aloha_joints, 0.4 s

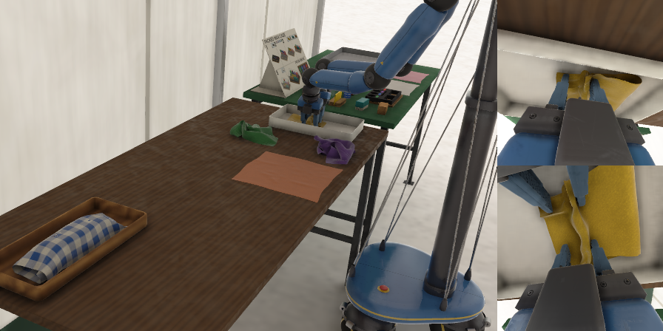R joints -2 17 69 15 -85 -88, 534 -141 824, 0 26 -97, 100 -2 -1, 42. L joints -25 25 57 14 -76 111, 525 -52 826, -1 -26 -97, 100 -2 0, 42. Torso joints 773. Base. Camera -96 2235 1632, 33 -86 -40, -92 -39 7
[-0.440, 0.428, 1.003, 0.244, -1.331, 1.940, 0.45, -0.039, 0.292, 1.205, 0.259, -1.489, -1.528, 0.44, 0.773, 0.000, 0.000, 0.000]

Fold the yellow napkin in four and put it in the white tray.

[-0.462, 0.343, 1.137, 0.240, -1.374, 1.975, 0.45, -0.042, 0.211, 1.318, 0.259, -1.520, -1.517, 0.44, 0.773, 0.000, 0.000, 0.000]
